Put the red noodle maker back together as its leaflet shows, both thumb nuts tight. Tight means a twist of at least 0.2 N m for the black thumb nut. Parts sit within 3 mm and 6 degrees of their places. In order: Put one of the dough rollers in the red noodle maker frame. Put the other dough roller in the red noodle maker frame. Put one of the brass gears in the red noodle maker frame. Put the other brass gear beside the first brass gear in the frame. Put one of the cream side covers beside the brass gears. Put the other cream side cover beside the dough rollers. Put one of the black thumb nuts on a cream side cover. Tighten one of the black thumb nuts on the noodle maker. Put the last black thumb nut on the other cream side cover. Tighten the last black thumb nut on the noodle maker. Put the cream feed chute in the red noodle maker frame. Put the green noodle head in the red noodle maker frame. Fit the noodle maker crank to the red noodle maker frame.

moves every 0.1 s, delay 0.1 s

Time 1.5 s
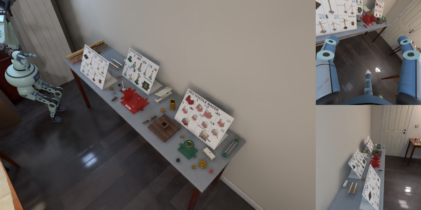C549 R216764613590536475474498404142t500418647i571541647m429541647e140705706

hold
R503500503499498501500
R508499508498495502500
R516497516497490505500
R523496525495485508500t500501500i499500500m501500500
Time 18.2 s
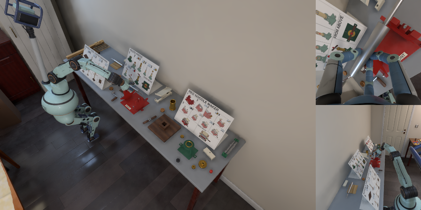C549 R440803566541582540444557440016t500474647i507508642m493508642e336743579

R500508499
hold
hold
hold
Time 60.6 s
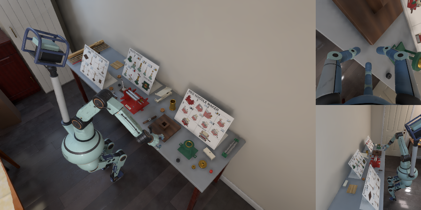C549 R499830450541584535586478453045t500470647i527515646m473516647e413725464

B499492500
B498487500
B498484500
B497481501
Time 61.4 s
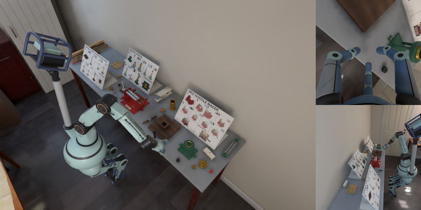C549 R508830437541584535586478453045t500470647i527515646m473516647e422725451

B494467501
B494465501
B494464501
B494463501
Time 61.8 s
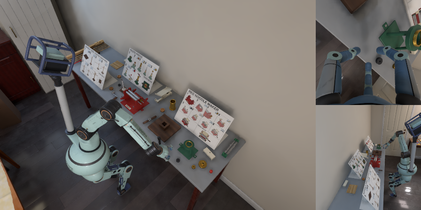C549 R516830426541584536586478454045t500470647i527515646m473516647e428725441

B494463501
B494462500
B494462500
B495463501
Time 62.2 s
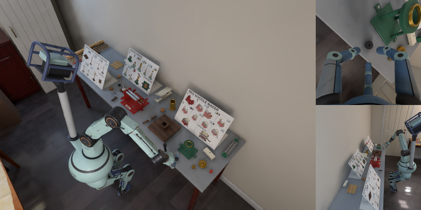C549 R525830413541584536586478454045t500470647i527515646m473516647e438725428

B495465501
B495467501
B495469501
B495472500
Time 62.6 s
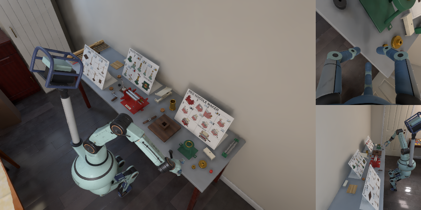C549 R535830400541584536586478454045t500470647i527515646m473516647e447725415

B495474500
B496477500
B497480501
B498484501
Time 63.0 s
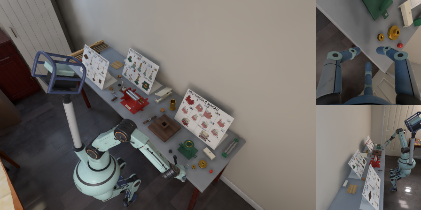C549 R541830391541584536586478454045t500470647i527515646m473516647e454725405

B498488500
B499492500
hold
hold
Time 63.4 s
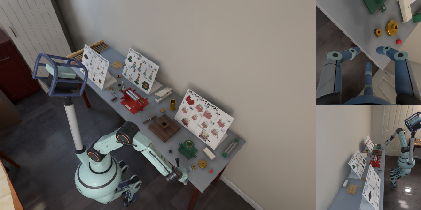C549 R544830387541584536586478454045t500470647i527515646m473516647e457725401

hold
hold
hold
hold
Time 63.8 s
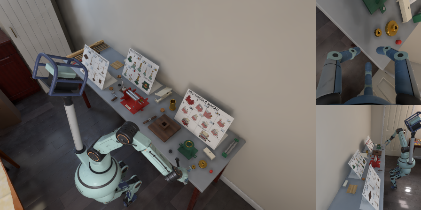C549 R544830388541584536586478454045t500470647i527515646m473516647e457725401

hold
R504500504500499499500
R509499509500497499500
R515499516499496498500
R520499520499495497500
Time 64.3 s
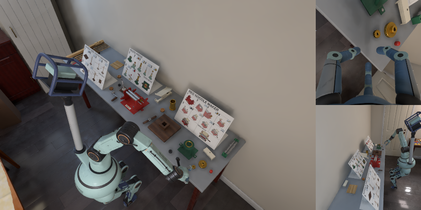C549 R545830390541584537587477456045t500470647i527515646m473516647e458726401

R520499521499494497500
R518498520499494497500
R513499515500496497500
R508499508500498498500
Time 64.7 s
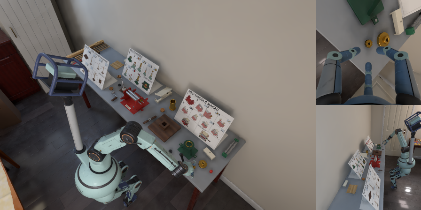C549 R555829400541582539589472465045t500470647i527515646m473516647e462729404

R504499504
hold
hold
hold
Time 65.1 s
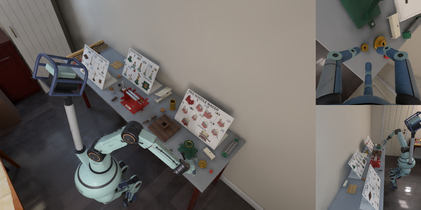C549 R556829401542582539589471466045t500470647i527515646m473516647e463730405

R501503501
R503507503
R505511506
R507515508
R509517510
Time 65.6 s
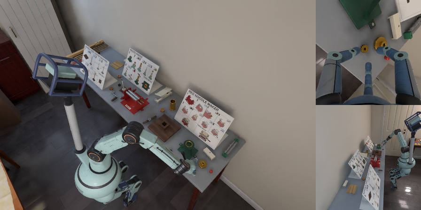C549 R557832403542582539589471466045t500470647i527515646m473516647e464731405

R509518510
R507516508
R505512505
R504507503
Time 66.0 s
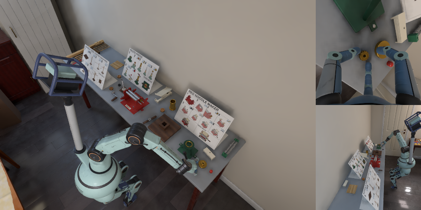C549 R561839407541582539589471466045t500470647i527515646m473516647e469736406

R503505502
hold
Rt500497501
hold
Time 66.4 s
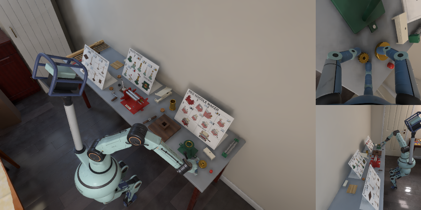C549 R562840407541582540590472466044t500471646i527515646m474516646e470737406

Rt500496501
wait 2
R501503500t500496502m499499501
R501502500t500502501i495498500m504497500
Rt500509501i490495500m510494500
Rt500511501i490494500m510494500
Rt500503500i498499500m502499500
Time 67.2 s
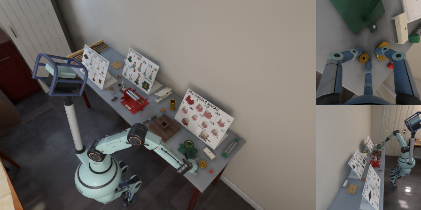C549 R562840407541582540590472466033t500476646i521513647m479512647e470737406

Rt500502499i495497498m505497498
Rt500503498i495497497m507495496
Rm507494497
R500497499t500505498i496497498m506494497
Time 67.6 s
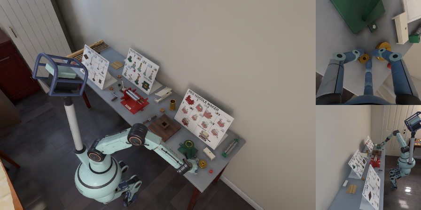C549 R562841407541582539589471466024t500479646i515509645m483512646e470737406

R500491500
R499481501501501499500t500503499i501500501m502496499
R498471501502502498500i502502501m501496499
R497460504503503497500
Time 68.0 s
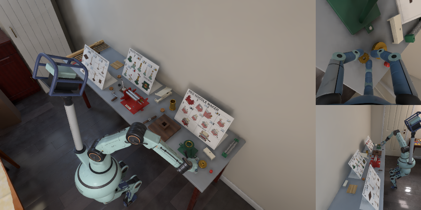C549 R562835407543581540589471464022t500479646i514507644m483511646e468735406

R494453508505505497500m502495499
R489448514507506498500
R484449519510507499500
R478456527513508501500
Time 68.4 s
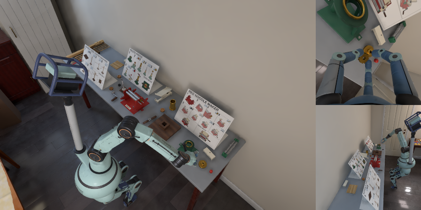C549 R558813412549576543584471455024t500478646i515509645m481511647e457724410

R473464534516508503500
R470476539518507507500i499499500m504496498
R467484544519506510500t500504499m505495498
R465494546519505512500t500505498i498498499m506495497
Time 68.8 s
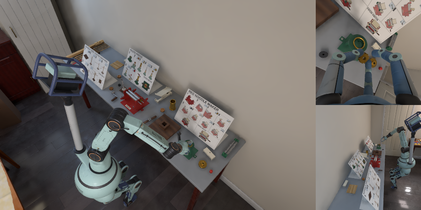C549 R546799428550567554579490439024t500478646i515509645m481511647e443715416

R465501546519505513500t500506498i497498499m507494496
R465506546519504515500
R464509547518502517500
R464512547516501517500m505493497
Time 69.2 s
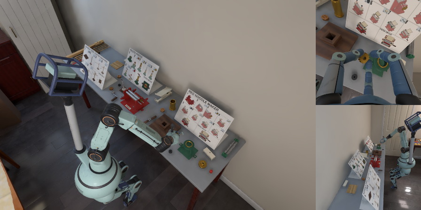C549 R530799449542559568572523435021t500479646i512507644m483511646e435711421

R464515547516500518500
R465516546515500518500
R465517546513499519500
R465517546512498519500
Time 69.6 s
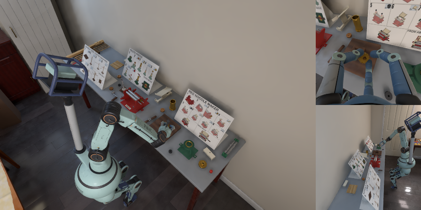C549 R514805470528552581561555443021t500479646i512507644m483511646e434711425

R465518546511497519500
R466518546510496519500
R465518546509496519500m504492498
R465517546507495518500
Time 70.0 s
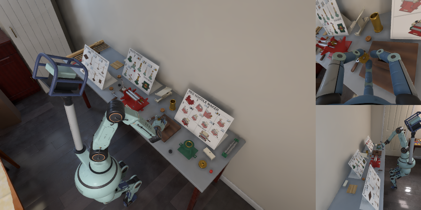C549 R498812490511544589543578456021t500479646i512507644m483511646e439714430

R465516547507494517500
R465514547506493516500
R465512546505493514500
R468508542505493512500
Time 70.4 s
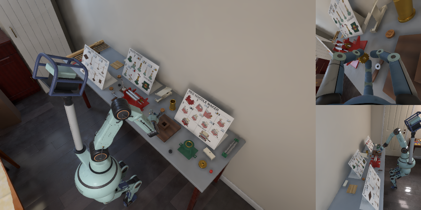C549 R482818511494537593525591466021t500479646i512507644m482511647e444719438

R471506538504494510500
R478504529503495507500
R484502521502496505500
R490501513502497503500t500504498i501501500m504493497
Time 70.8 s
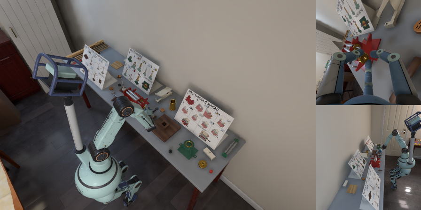C549 R470820526482530594515595473021t500479646i512507644m482511647e447724447

R494500507t500503499i503502501m503495498
hold
hold
hold
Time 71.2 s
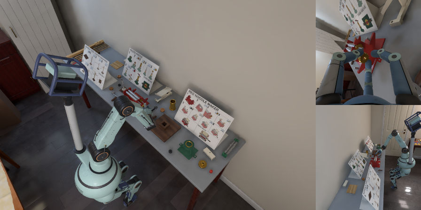C549 R468820528479528594514596474024t500478647i514508644m482511647e447725449

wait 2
R499500501
hold
R498501501
R496501502499499501500
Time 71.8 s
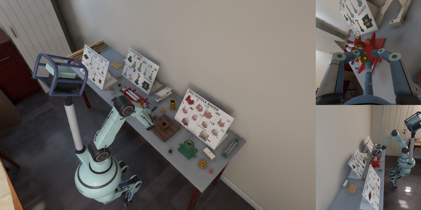C549 R468820529480528594514596474024t500478647i515508644m482511647e447725449

R495500503
R495500504
R495500504
R495500503
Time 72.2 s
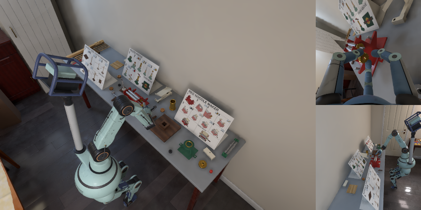C549 R466821530478529593513595473024t500478647i515508644m482511647e446725450

R495500503
R495500504
R495500505
R496500504
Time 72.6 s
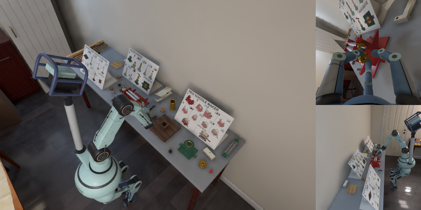C549 R464821532478529593513595474024t500478647i515508644m482511647e445725451

R497500503
R498500502
hold
hold
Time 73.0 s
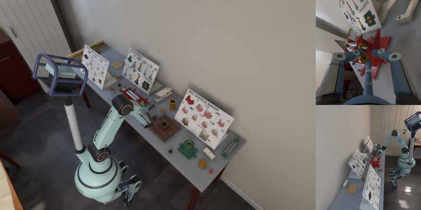C549 R462820533478529593513595474024t500478647i515508644m482510647e444724451

hold
R499500501
R497500503
R496500505
R495500506
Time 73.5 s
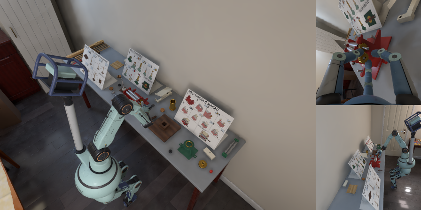C549 R461821534478529593513595473024t500478647i515508644m482510647e444724451

R493500507
R492500508
R492500508
R493500507
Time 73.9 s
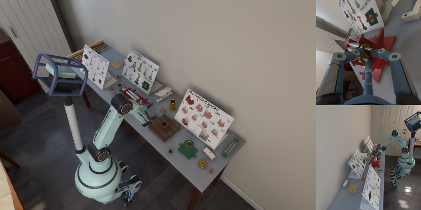C549 R458821537478529593513595473024t500478647i515508644m482510647e443724453

R495500505
R498500503
hold
hold
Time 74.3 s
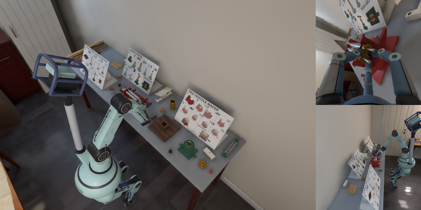C549 R457820539478529593513596474024t500479646i515508644m482511647e442724454

Rt500501500m502498499
Rt500499500m500499500
Rt500498500i502501500m498501500
Rt500495500i504502500m496502500
Rt500490500i509505501m491505500
Rt500488501i509505502m490505500
Rt500488501i508505502m489505500
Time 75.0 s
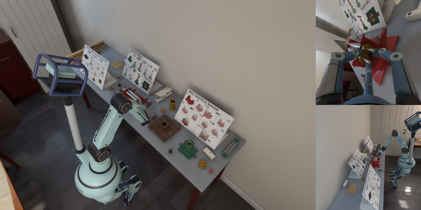C549 R457821539478529593513595473030t500477645i518510645m480513646e442724454

Rt500489502i505503501m491503500
Rt500490502
Rt500499501m493501501
R499500500t500503499i496498499m500498500
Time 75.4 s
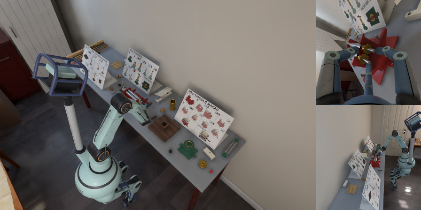C549 R457820539479529593513595473048t500466646i526515646m474517645e442724454

R500500499t500509498i489494496m508494498
Rt500514496i483490493m516489495
Rt500512496i487492494
R503501497t500497501i510505503m493504503
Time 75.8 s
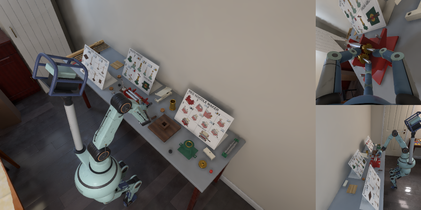C549 R457820538478529593513596474028t500472645i514508642m482511643e442724454

R507501493t500496502m488506505
R511500490m485507505
R512500487i506504502m494503501
R513500486m500500499
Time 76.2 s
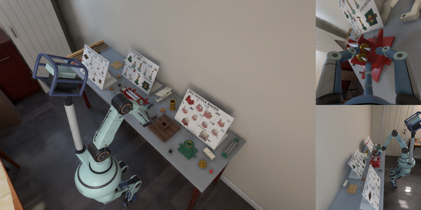C549 R460821535478529593513595473046t500469647i526514646m472516648e443724453

R513500486t500501500m502499499
R510500490
hold
hold
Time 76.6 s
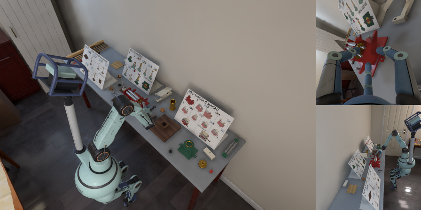C549 R465821530478529593513596474046t500469647i527515646m473516647e446725450

R500500500
hold
hold
hold
R495499502t500513499i490494500m510494500
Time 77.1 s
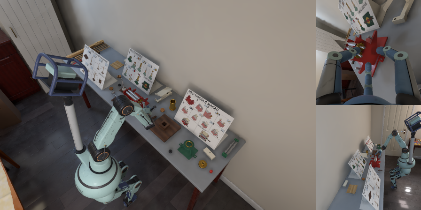C549 R465821530478529593513595474046t500469647i527515646m473516647e446725450

R491498505499500501500
R490498507t500513500i490494500m511494500
R492499507t500505500i495497500m505497500
R495500504t500503500i495498500m505497500
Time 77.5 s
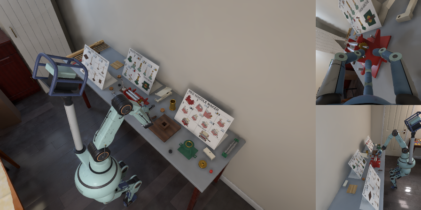C549 R462820532478529593513595473022t500483647i517510647m482510647e444724450

Rt500502499i497498499m503498499
R500500500t500506498i493496497m507496497
Rt500502500i498498499m503498499
R500500501t500504498i495497497m506497497
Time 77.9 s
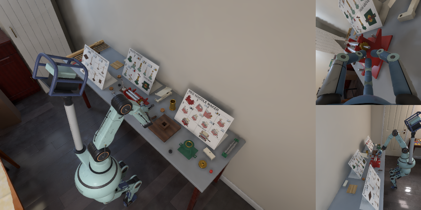C549 R461820533478530593513595473012t500487646i512507645m488507645e443723451

R499500501t500498501i502501501m499501501
R497500504i502501502
R494500506t500497501m497501502
R493500508t500498501
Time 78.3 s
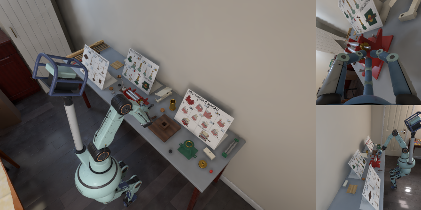C549 R460820534478530593513595473012t500486646i512507646m488507646e443723451

R493500507t500499500
hold
R501500499t500501500
R508500492
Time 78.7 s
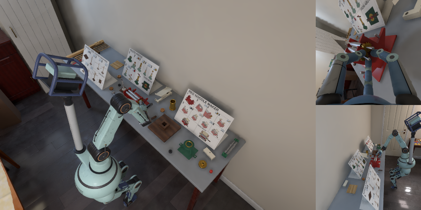C549 R458820536478530593513595473015t500484647i513507647m487507646e442723452

R514500486
R515500485
R512500487
R506500492
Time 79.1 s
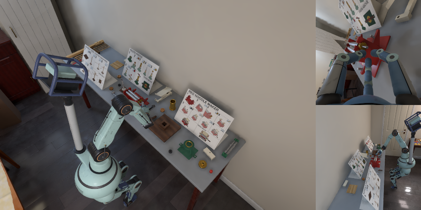C549 R464820530478529593513595473014t500485647i513507647m487507647e445724449

R502500497
hold
hold
hold
R504496500499500501500t500488500i510506500m490506500
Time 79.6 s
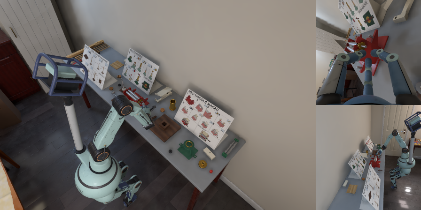C549 R464820529478529593513595473014t500485647i513507647m487507647e445724449

R510491500t500477500i520512500m480512500
R519487500498500502500t500471500i529517500m471517500
R529484499496501504500t500467501i533520500m466520500
R540485496494503505500t500466499i531518499m469518499
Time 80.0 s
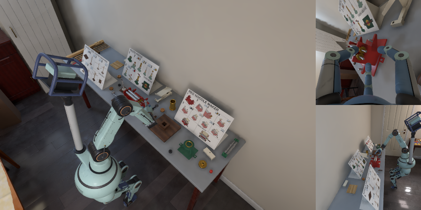C549 R470816529477531592510595470063t500461647i534520648m466520647e444723448

R550486492492504505500t500476499
R555490488491505505500t500486499i511506499
R558493484490506504500
R558496480489508504500m499501500
